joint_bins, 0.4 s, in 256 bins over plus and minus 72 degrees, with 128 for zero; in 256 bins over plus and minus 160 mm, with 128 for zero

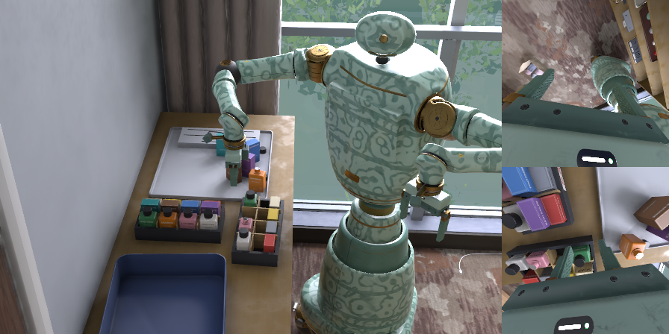R joints 83 50 -83 111 114 -108 138, 454 -227 136, 1 0 -100, -69 -73 -1, 47. L joints 37 99 -28 143 128 -102 80, 284 357 217, 0 0 -100, 0 -100 0, 110. Torso joints 325. Base. Camera 1517 1092 1352, -53 -62 -57, -76 65 0

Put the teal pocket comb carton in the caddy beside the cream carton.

122 159 131 146 126 134 114 110 128 128 128 128 128 128 128 255 128 128 128 128
